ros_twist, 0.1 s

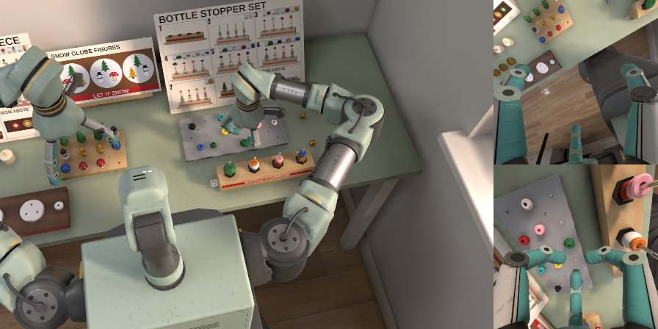R 481 -253 85, -1 0 -100, -68 73 0, 32, tips 0 -24 132, 20 11 133, -20 12 132. L 352 153 375, 0 0 -100, 0 -100 0, 142, tips 0 82 147, 71 -41 147, -71 -41 147. Base. Camera -248 -54 1315, 45 -13 -88, -22 -98 3

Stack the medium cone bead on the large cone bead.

right_twist: {linear: {x: 0.010, y: 0.000, z: -0.075}, angular: {x: 0.00, y: 0.00, z: 0.00}}
right_gripper: {position: 0.031}
right_thumb: {thumb_x: 0.000, thumb_y: 0.000, thumb_z: 0.000}
right_index: {index_x: 0.000, index_y: 0.000, index_z: 0.000}
right_middle: {middle_x: 0.000, middle_y: 0.000, middle_z: 0.000}
left_twist: {linear: {x: 0.000, y: 0.000, z: 0.000}, angular: {x: 0.00, y: 0.00, z: 0.00}}
left_gripper: {position: 0.142}
left_thumb: {thumb_x: 0.000, thumb_y: 0.000, thumb_z: 0.000}
left_index: {index_x: 0.000, index_y: 0.000, index_z: 0.000}
left_middle: {middle_x: 0.000, middle_y: 0.000, middle_z: 0.000}
cmd_vel: {linear: {x: 0.000, y: 0.000}, angular: {z: 0.00}}
